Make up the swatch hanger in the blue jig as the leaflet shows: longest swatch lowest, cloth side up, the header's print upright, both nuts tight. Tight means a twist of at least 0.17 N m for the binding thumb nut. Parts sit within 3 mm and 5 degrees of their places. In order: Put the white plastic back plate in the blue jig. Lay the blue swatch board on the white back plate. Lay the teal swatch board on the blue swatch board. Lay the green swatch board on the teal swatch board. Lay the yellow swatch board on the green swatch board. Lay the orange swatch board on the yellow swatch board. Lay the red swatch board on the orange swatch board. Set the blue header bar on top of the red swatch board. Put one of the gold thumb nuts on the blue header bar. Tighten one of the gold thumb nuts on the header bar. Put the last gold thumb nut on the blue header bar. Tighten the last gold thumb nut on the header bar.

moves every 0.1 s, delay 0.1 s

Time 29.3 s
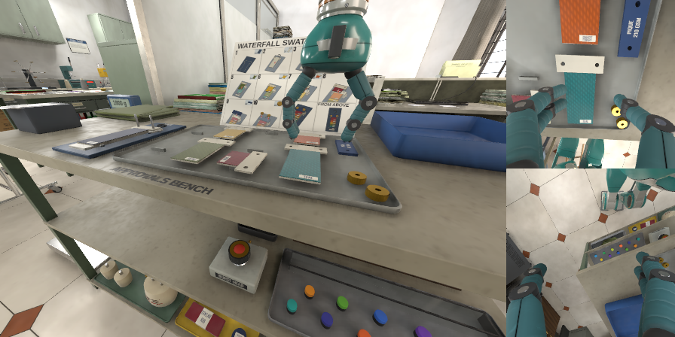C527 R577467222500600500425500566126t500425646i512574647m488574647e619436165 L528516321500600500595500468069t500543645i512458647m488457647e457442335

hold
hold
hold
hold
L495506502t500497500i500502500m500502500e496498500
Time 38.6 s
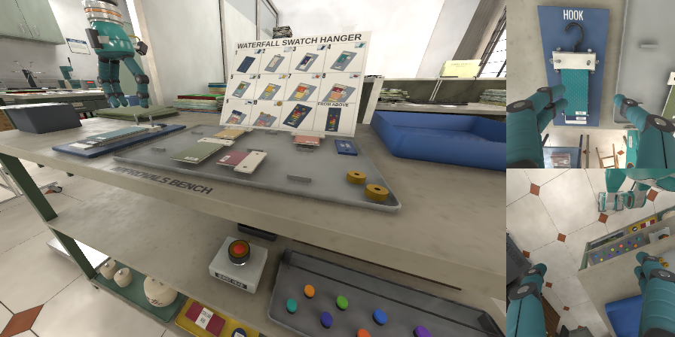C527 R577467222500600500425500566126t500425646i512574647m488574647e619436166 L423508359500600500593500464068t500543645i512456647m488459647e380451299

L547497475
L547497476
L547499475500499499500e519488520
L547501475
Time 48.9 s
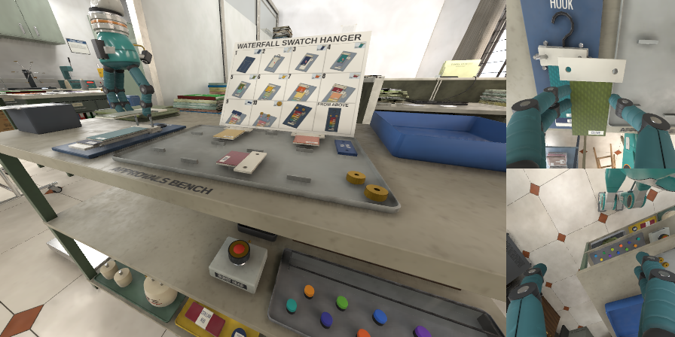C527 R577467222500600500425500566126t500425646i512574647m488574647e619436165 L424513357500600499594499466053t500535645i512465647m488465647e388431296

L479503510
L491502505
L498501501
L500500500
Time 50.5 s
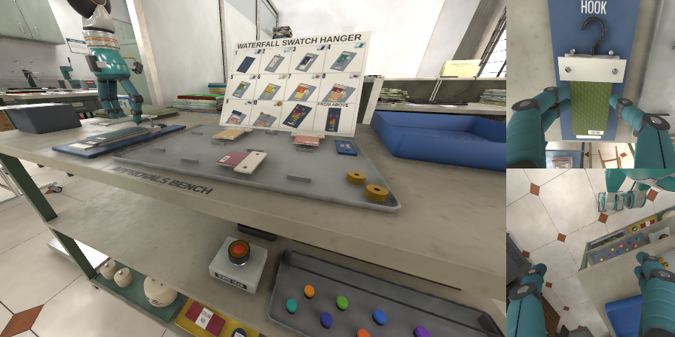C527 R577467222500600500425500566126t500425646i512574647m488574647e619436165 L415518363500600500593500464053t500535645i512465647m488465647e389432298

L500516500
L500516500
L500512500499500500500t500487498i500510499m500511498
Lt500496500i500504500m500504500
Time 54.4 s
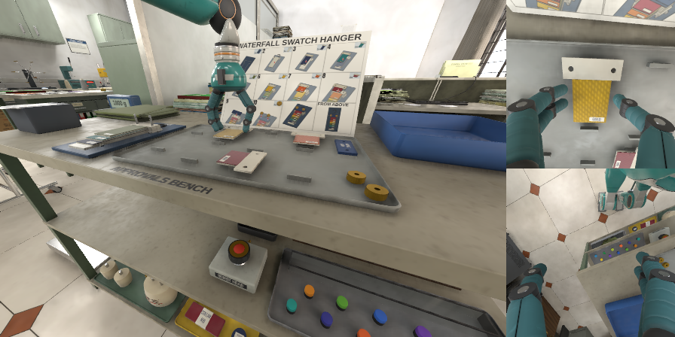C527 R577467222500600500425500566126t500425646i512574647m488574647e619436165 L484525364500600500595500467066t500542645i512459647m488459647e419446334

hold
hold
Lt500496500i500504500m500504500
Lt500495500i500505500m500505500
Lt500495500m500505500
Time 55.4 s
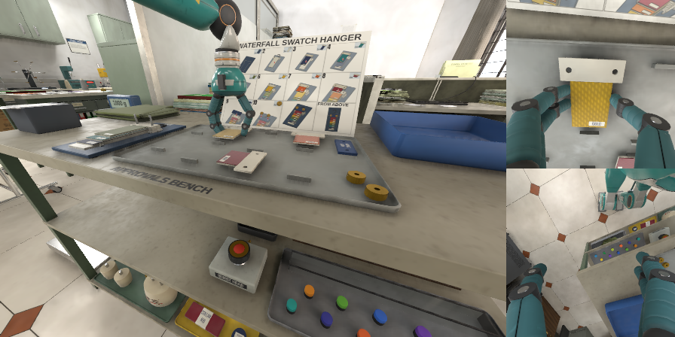C527 R577467222500600500425500566126t500425646i512574647m488574647e619436165 L484527364500600500595500468055t500537646i512464647m488464647e419447334

Lt500482496i500511498m500511498
Lt500482496i500512498m500512498
Lt500482496i500514497m500514497
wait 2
L500490500
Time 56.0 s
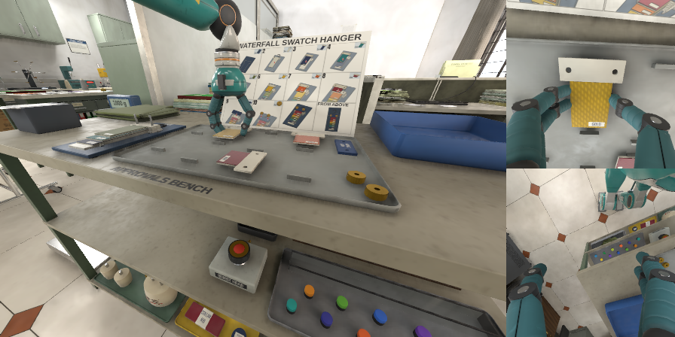C527 R577467222500600500425500566126t500425646i512574647m488574647e619436165 L484527364500600500595500468053t500535645i512465646m488465646e419447334

L499478500
L495467500
L487463499
L472473499500501501500
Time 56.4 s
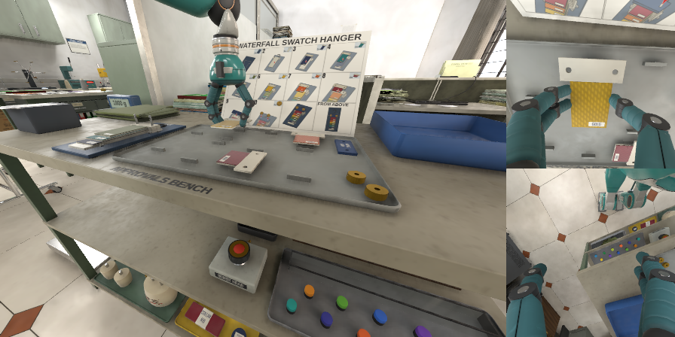C527 R577467222500600500425500566126t500425646i512574647m488574647e619436165 L483519364500600500595500468053t500535645i512465646m488465646e417444332

L458486499
L451497499500501500500
L450500499
L450501499
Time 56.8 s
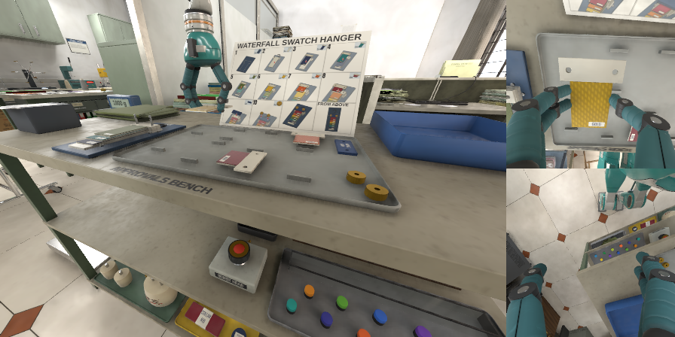C527 R577467222500600500425500566126t500425646i512574647m488574647e619436165 L470511364500600500594500467053t500535645i512465646m488465646e406439323

L451501500499501500500
L450501500e479493473
L451501499
L451501499500501500500
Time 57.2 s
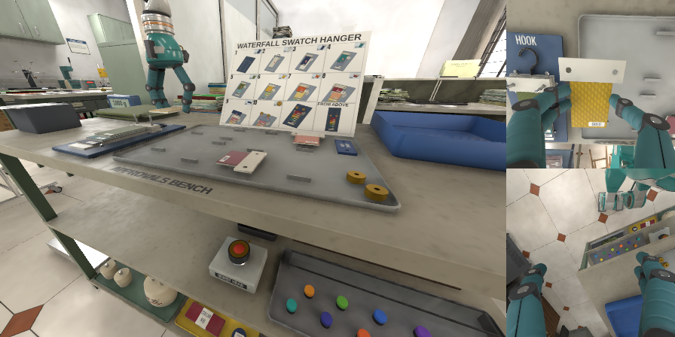C527 R577467222500600500425500566126t500425646i512574647m488574647e619435165 L448512363500600500594500465053t500535645i512465646m488465646e396434310

L451502499500501501500
L453502500
L458502500
L469502500
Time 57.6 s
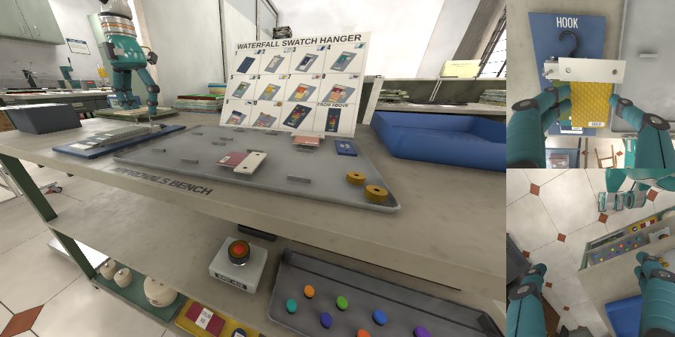C527 R577468222500600500425500566126t500425646i512574647m488574647e619436165 L424513362500600500593500464053t500535645i512465646m488465646e390432300

L481503500500501500500
L490502500
hold
hold
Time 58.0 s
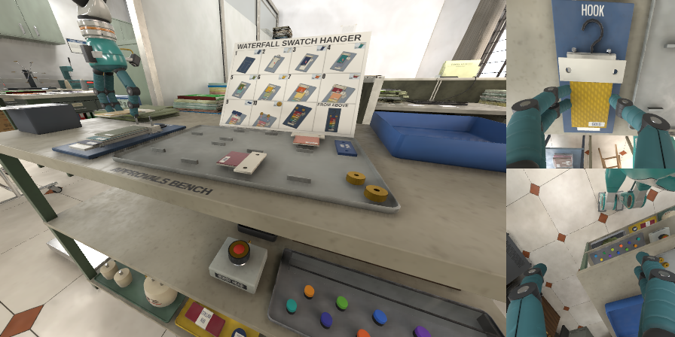C527 R577468222500600500425500566126t500425646i512574647m488574647e619436165 L415514362500600500593500464053t500535645i512465646m488465646e389431296

hold
L502504501
L503507503500499500500
L502508503e501505505
L501506502
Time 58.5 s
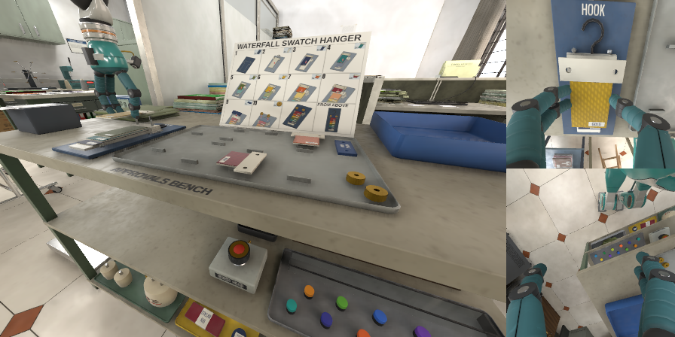C527 R577468222500600500425500566126t500425646i512574647m488574647e619436165 L415515363500600500593500464053t500535645i512465646m488465646e389431297

L500505500
L500505499
hold
L500501501
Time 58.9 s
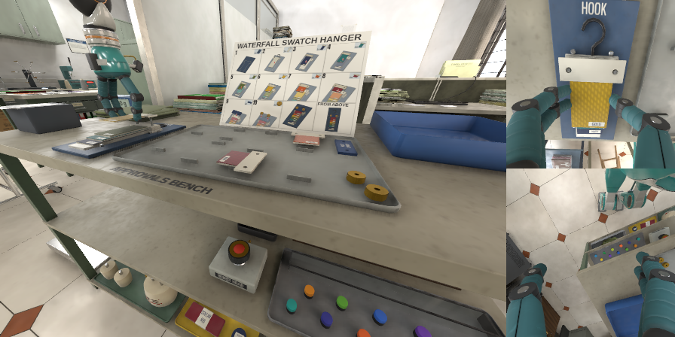C527 R577467222500600500425500566126t500425646i512574647m488574647e619436165 L415517363500600500593500465053t500535645i512465646m488465646e389432298

hold
L500500500
L500501500
L500507500
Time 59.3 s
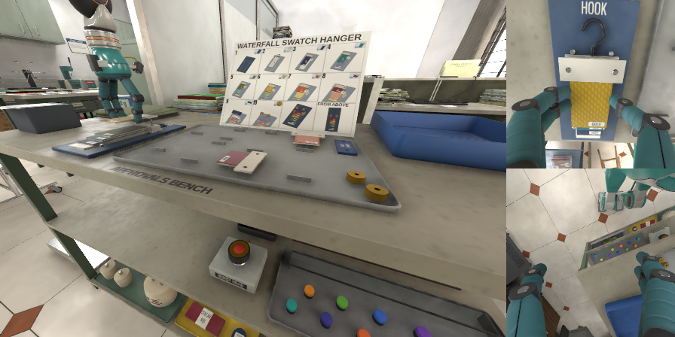C527 R577467222500600500425500566126t500425646i512574647m488574647e619436165 L415518363500600500593500464053t500535645i512465646m488466646e389432299

L500513500
L500513499
L500510499t500487498i500510499m500510499
L500505500t500495500i500503500m500503500
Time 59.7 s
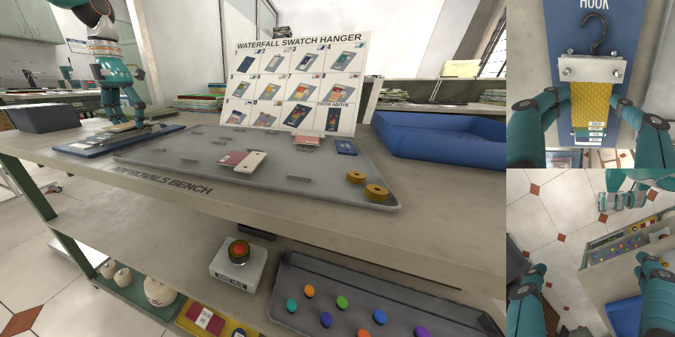C527 R577467222500600500425500566126t500425646i512574647m488574647e619436165 L415522363500600500593500464053t500535645i512465646m488466646e390432300

Lt500501500i500499500m500499500
Lt500502500i500498500m500498500
Lt500503500i500497500m500497500
Lt500503500i500497500m500497500
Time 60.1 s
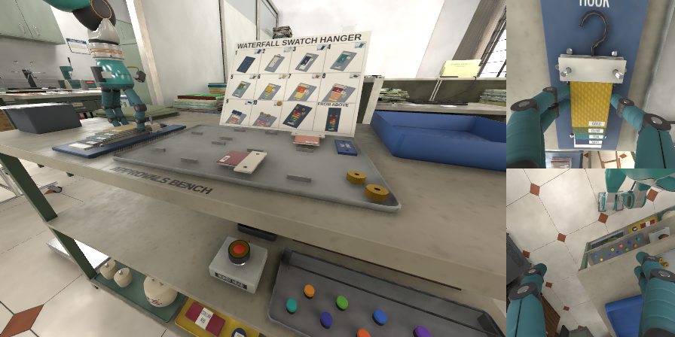C527 R577467222500600500425500566126t500425646i512574647m488574647e619436165 L415523363500600500593500464056t500537646i512464647m488464647e390433300

L500500500
hold
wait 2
L500488500t500503500i500497500m500497500
L503476500
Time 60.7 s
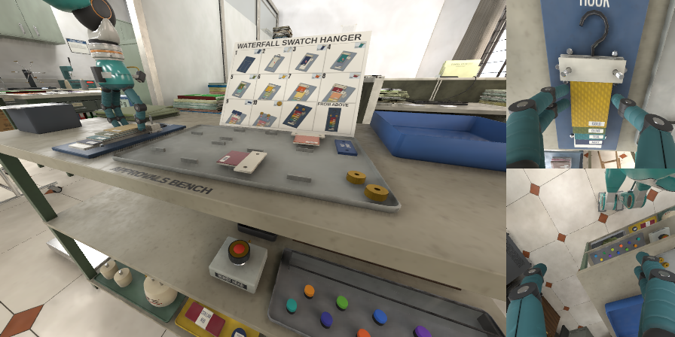C527 R577467222500600500425500566126t500425646i512574647m488574647e619436165 L415523363500600500593500464062t500540646i512461647m488461647e390433300

L515472498
L529475496e500501501
L542485494e503503508
L551495493500499500500e508504517
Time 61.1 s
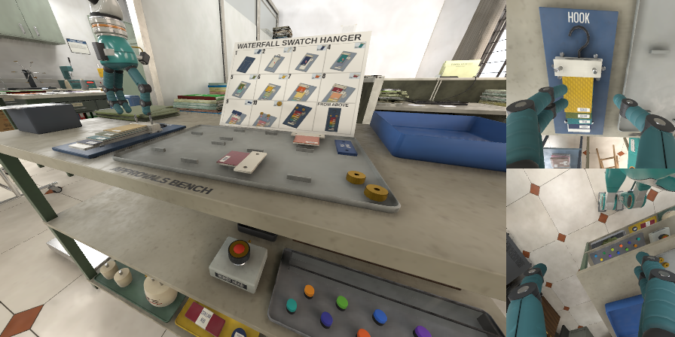C527 R577467222500600500425500566126t500425646i512574647m488574647e619436165 L424512362500600500594500465067t500543646i512459647m488459647e390432299

L554501492
L555501492
L555501492
L555501492
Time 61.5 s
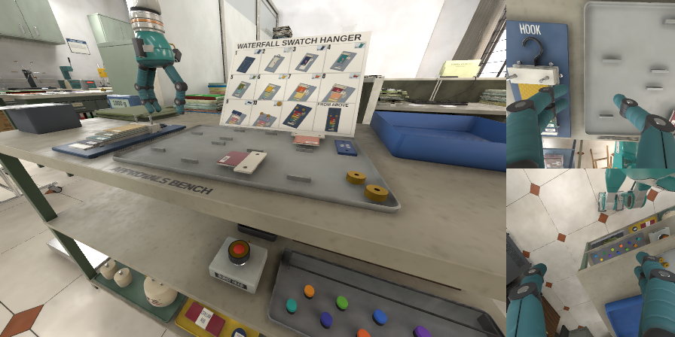C527 R577467222500600500425500566126t500425646i512574647m488574647e619436165 L447511359500600500594500465067t500543646i512458647m488459647e394433307

L554501492
L553500493500499500500
L554500493
L554501493
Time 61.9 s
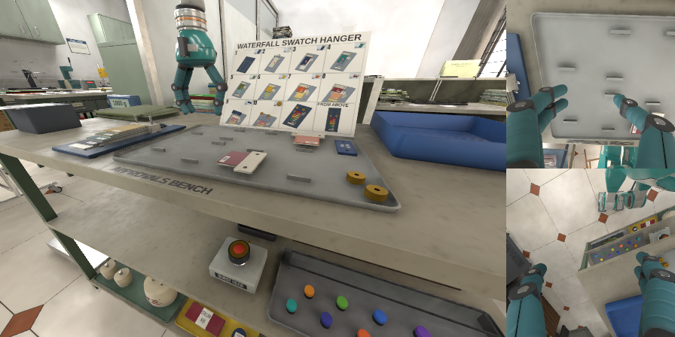C527 R577467222500600500425500566126t500425646i512574647m488574647e619436165 L468512356500600500594500466067t500543646i512458647m488459647e404438321

L555501492
L555500492e540511526
L554500493500499499500
L554500493
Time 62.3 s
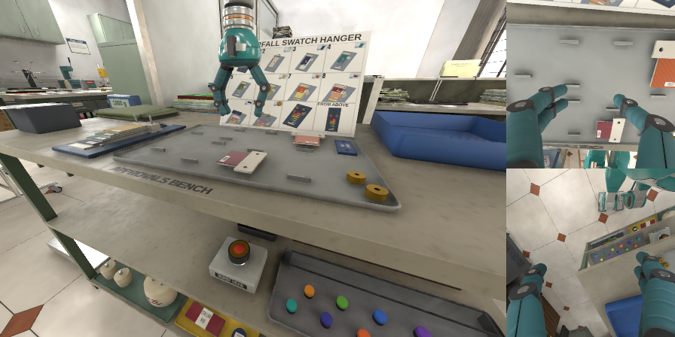C527 R577467222500600500425500566126t500425646i512574647m488574647e619435165 L495512353500600500594500467067t500543646i512458647m488459647e421444334

L554503492
L553504492500500500500
L550509493
L545513494
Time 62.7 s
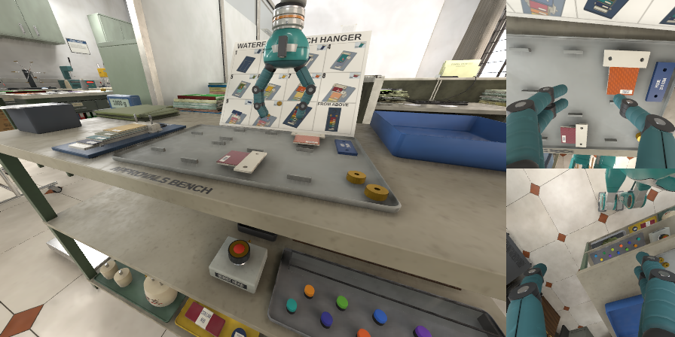C527 R577467222500600500425500566126t500425646i512574647m488574647e619436165 L518513350500600500594500467067t500543646i512458647m488459647e442449342

L534513495e533508503
L522509497e521504501
L511505499e510501500
hold
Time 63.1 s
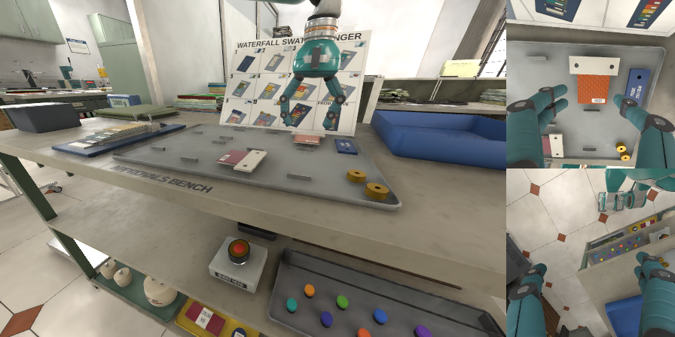C527 R577467222500600500425500566126t500425646i512574647m488574647e619435166 L531517348499600500594500467067t500543646i512458647m488459647e457452344

L500500500500499499500
hold
L499500500500500500500
L499501500i500501500
L500509500
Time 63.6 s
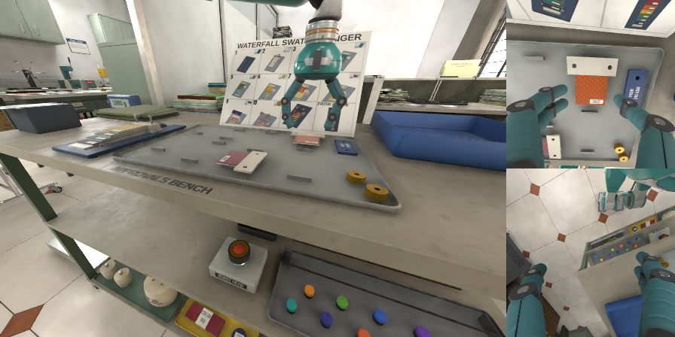C527 R577467222500600500425500566126t500425646i512574647m488574647e619436165 L532518348500600500595500468067t500543646i512458647m488459647e457453344

L500517500
L501518500
L501515500
L500511500
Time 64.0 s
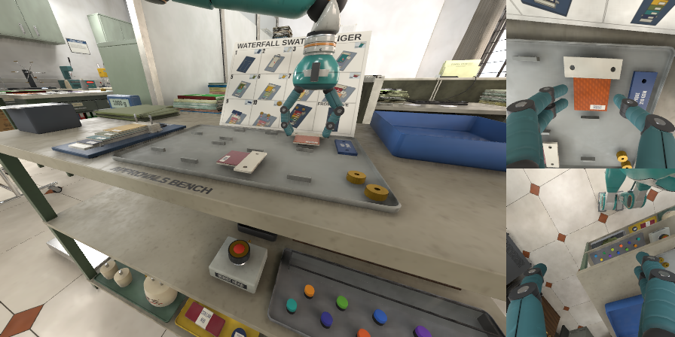C527 R577467222500600500425500566126t500425646i512574647m488574647e619436165 L532524348500600500595500468067t500543646i512459647m488459647e458455344

L500507500
hold
hold
Lt500496500i500504500m500504500
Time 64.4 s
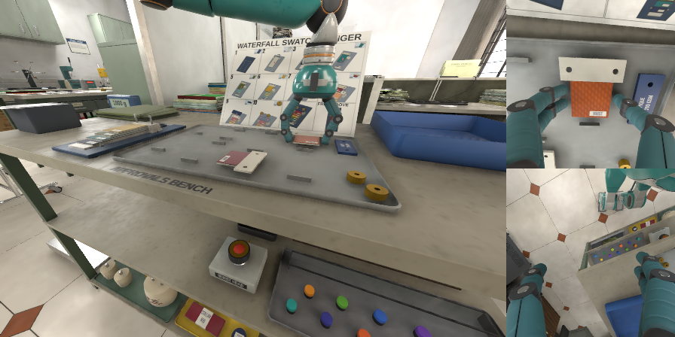C527 R577467222500600500425500566126t500425646i512574647m488574647e619436165 L532527348500600500595500468067t500543646i512459647m488459647e458457344

Lt500495500i500505500m500505500
Lt500495500i500505500
Lt500495500i500505500m500505500
Lt500495500i500505500m500505500
Lt500499500i500501500m500505500
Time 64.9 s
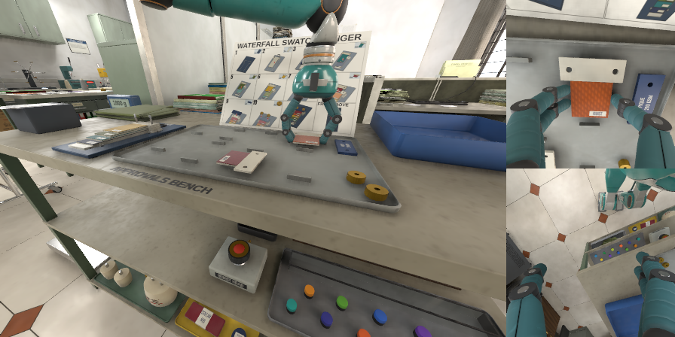C527 R577467222500600500425500566126t500425646i512574647m488574647e619436165 L532527348500600500595500468057t500538646i512464647m488463647e458457344

Lt500497500i500502500m500502500
Lt500490498i500507499m500506499
Lt500484497i500512498m500510498
Lt500482496i500513498m500513498
Lt500482496i500514497m500514497
hold
Li500514497
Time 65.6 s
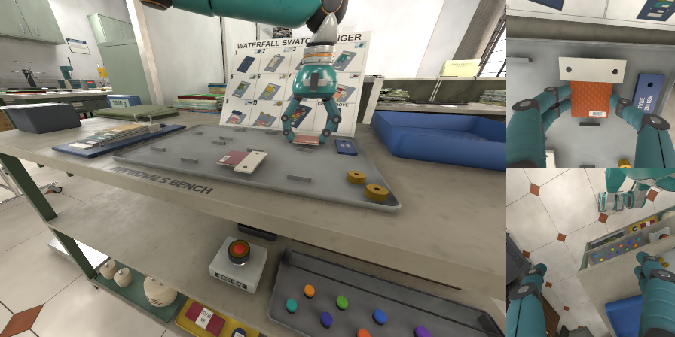C527 R577467222500600500425500566126t500425646i512574647m488574647e619436165 L532527348500600500595500468053t500535645i512466646m488466647e458457344

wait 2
L500488500
L498474500
L490463501
L478463503
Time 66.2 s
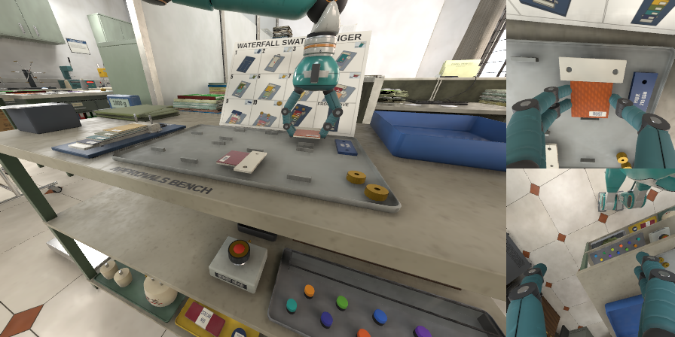C527 R577467222500600500425500566126t500425646i512574647m488574647e619436165 L532522348500600500595500468053t500535645i512466646m488466647e457455344

L463475505
L450491506500501501500
L444499507
L445501507
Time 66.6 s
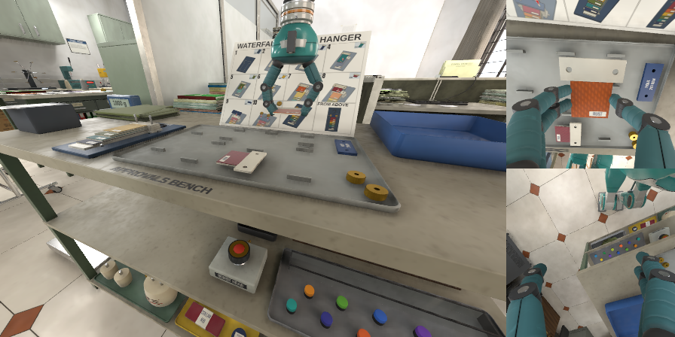C527 R577467222500600500425500566126t500425646i512574647m488574647e619436165 L517511350500600500595500467053t500535645i512466646m488466647e442449342

L445501507
L445501507500501500500
L445500507
L445500507
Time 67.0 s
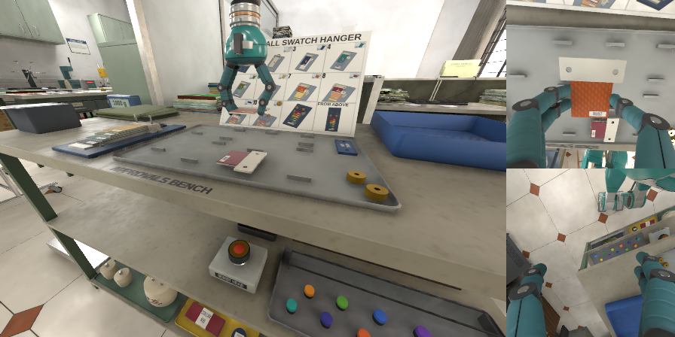C527 R577467222499600500425499566126t500425646i512574647m488574647e619436165 L493511353500600500594500466053t500535645i512466646m488466647e420444334

L445501507
L445501508
L445501507499501500500
L445501507e474490469
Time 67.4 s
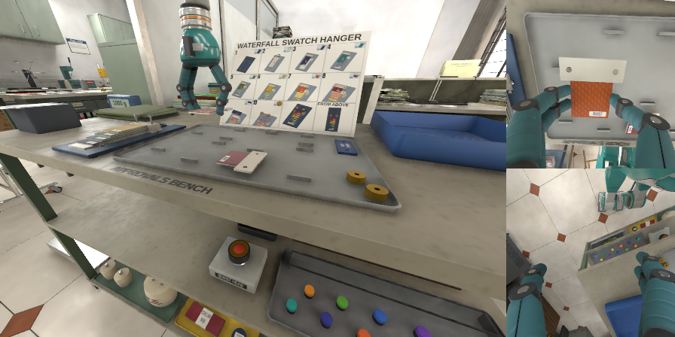C527 R577467222499600500425500566126t500425646i512574647m488574647e619436165 L471512355500600500594500466053t500535645i512466646m488466647e404437320

L445501508
L446500508
L444501507
L446501507
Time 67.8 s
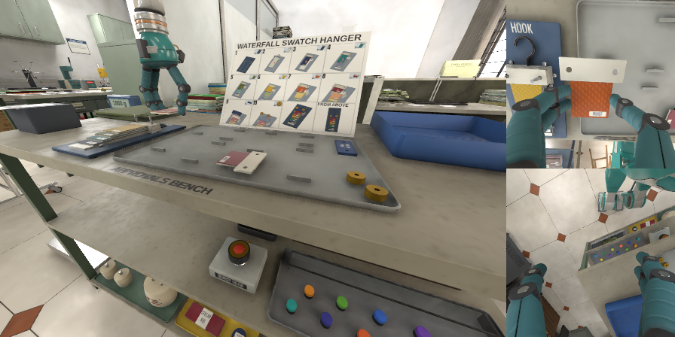C527 R577467222500600500425500566126t500425646i512574647m488574647e619436165 L447512358500600500594499465053t500535645i512466646m488466647e394433307

L447501507500501501500e489497479
L452501507e491500484
L463502505
L476503503
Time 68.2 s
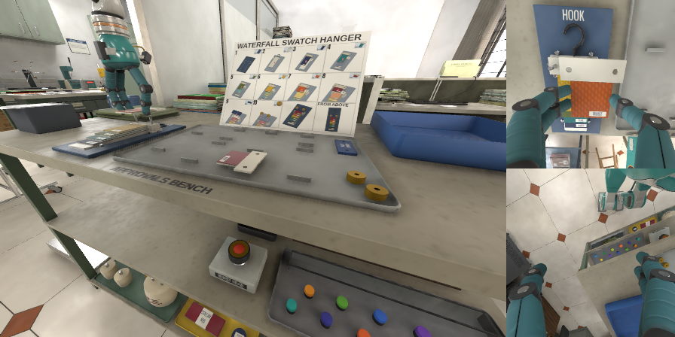C527 R577467222500600500425500566126t500425646i512574647m488574647e619436165 L421512361500600499593500464053t500535645i512466646m488466647e389431298

L488502502
hold
hold
hold
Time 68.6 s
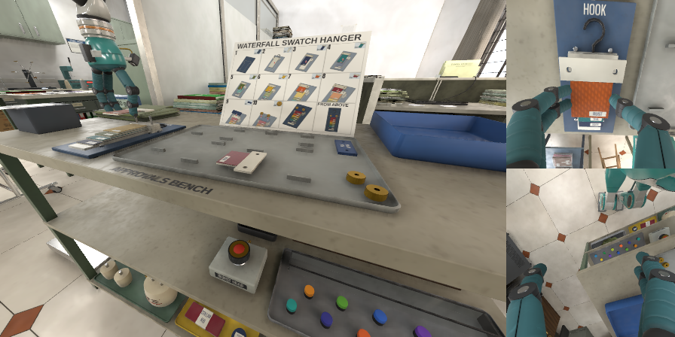C527 R577467222500600500425500566126t500425646i512574647m488574647e619436165 L414513362500600499593500464053t500535645i512466646m488466647e389431296

L501504502
L502508503
L502508503
L501506502
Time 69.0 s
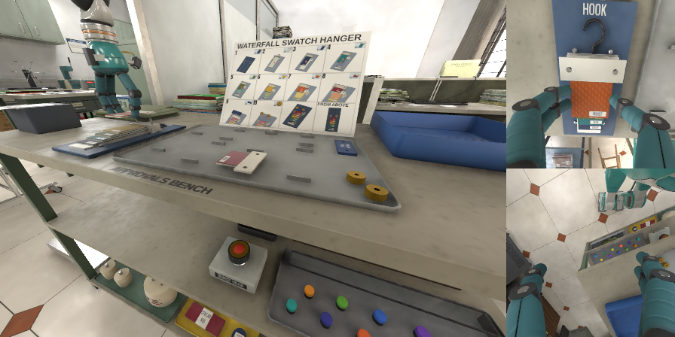C527 R577467222500600500425500566126t500425646i512574647m488574647e619436165 L415515363499600499593500464053t500535645i512466646m488466647e389431297

L500505500
L500505500
hold
L500501500
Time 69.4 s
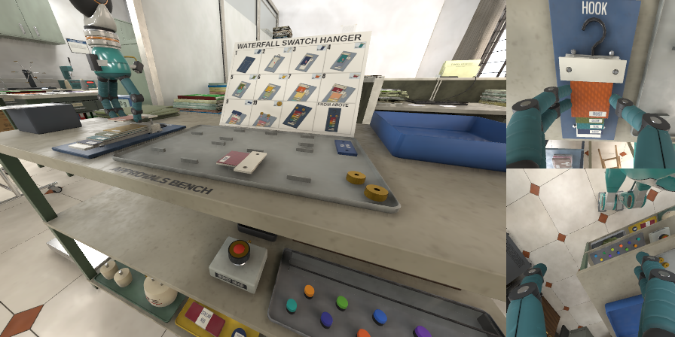C527 R577467222500600500425500566126t500425646i512574647m488574647e619436165 L415518363499600499593500464053t500535645i512466646m488466646e390432299

hold
hold
L500506500
L500512500
L500512500
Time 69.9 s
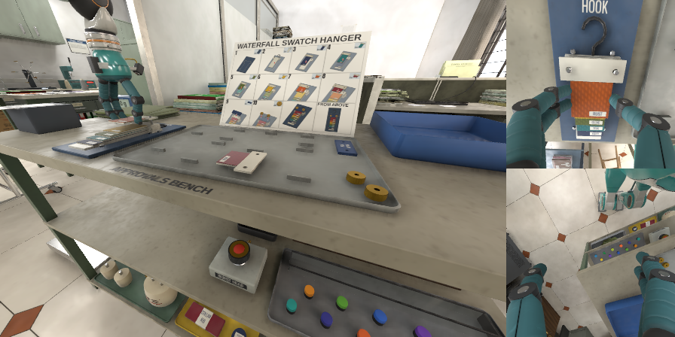C527 R577467222500600500425500566126t500425646i512574647m488574647e619436165 L415519363499600499593501464053t500535645i512466646m488466646e390432299

L500508500t500487497i500511498m500510498
Lt500495500i500504500m500503500
Lt500501500i500499500m500499500
Lt500502500i500498500m500498500
Lt500503500i500497500m500497500
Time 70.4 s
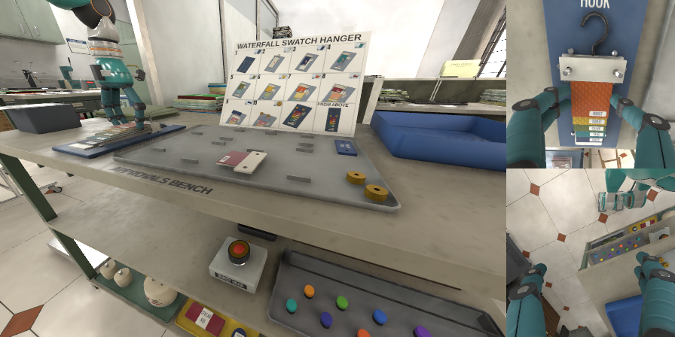C527 R577467222500600500425500566126t500425646i512574647m488574647e619436165 L415522363499600499593501464056t500538646i512464647m488464647e390432300

Lt500503500i500497500m500497500
hold
Li500498500m500498500
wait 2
L500490500500500499500t500498500i500502500m500502500
L502479499500501499500t500494499i500505499m500505499
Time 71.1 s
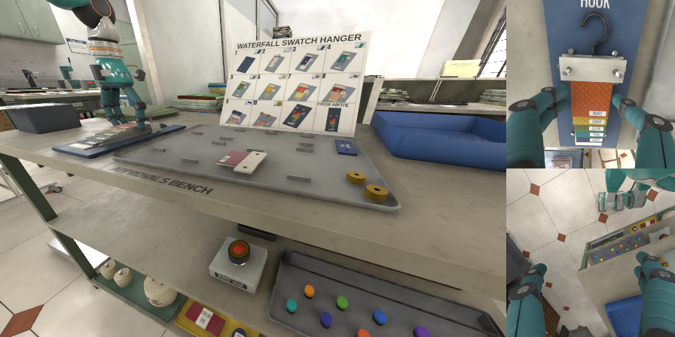C527 R577467222500600500425500566126t500425646i512574647m488574647e619436165 L415522363499600499593501464062t500540646i512461647m488461647e390432300

L512474493500507500500t500498500i500502500m500502500e495499490
L525477485500515500500
L539486477500524500500
L549496472500530500500
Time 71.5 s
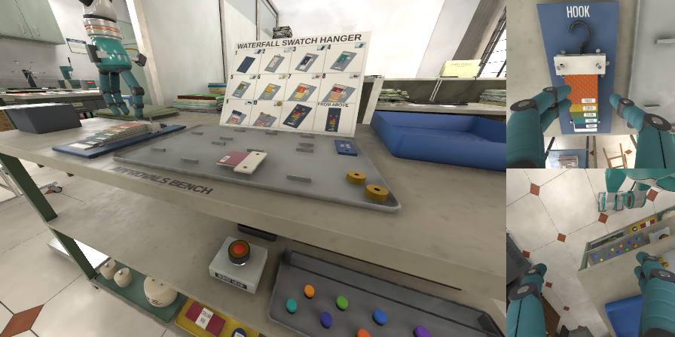C527 R577467222500600500425500566126t500425646i512574647m488574647e619436165 L420513360500600500589500454056t500537645i512464646m488464646e389431296

L552501470500532500500e502504508
L553502469500532500500e504506513
L553501469500532500500e508506519
L553501469499532500500
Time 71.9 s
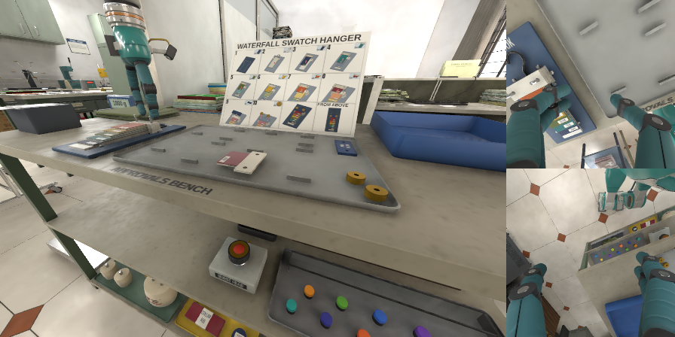C527 R577467222500600500425500566126t500425646i512574647m488574647e619436165 L440512349500600500564500423057t500538646i512463647m488463647e390432299

L553500470499532499500
L553501469499532499500
L552503469500532500500
L551506470500531500500
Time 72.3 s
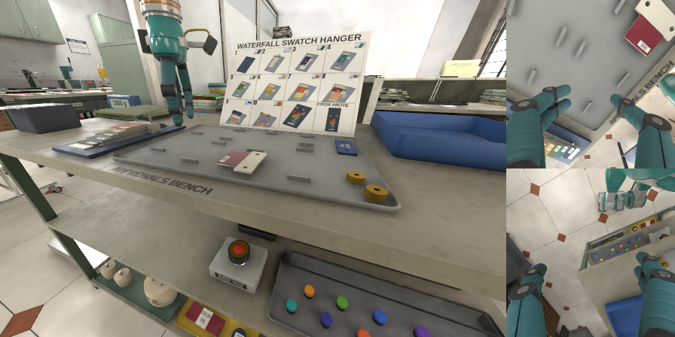C527 R577467222500600500425500566126t500425646i512574647m488574647e619436165 L466512335500600500515500401057t500538646i512463647m488463647e397435312

L544510475499526499500
L536512480499522499500
L526511485500516500500
L516508490500510500500
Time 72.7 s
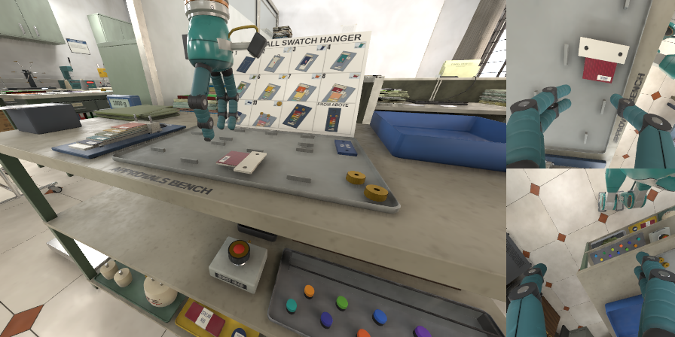C527 R577467222500600500425500566126t500425646i512574647m488574647e619436165 L486516324500600500473500404057t500538646i512463647m488463647e413441329

L508504495
hold
hold
hold
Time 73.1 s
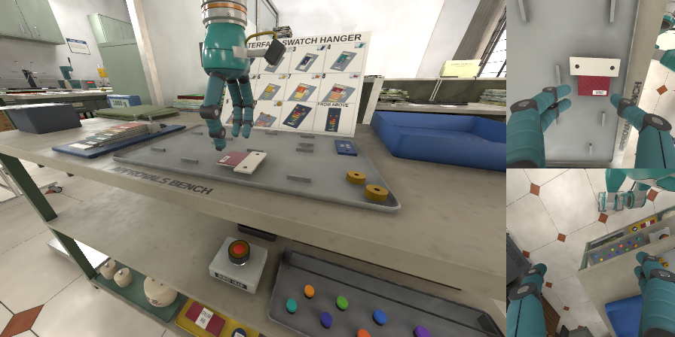C527 R577467222500600500425500566126t500425646i512574647m488574647e619436165 L490518321500600500465500406057t500538646i512463647m488463647e418444333

L501508499t500499500i500501500m500501500
L501515498
L501515498e505502503
L501511498
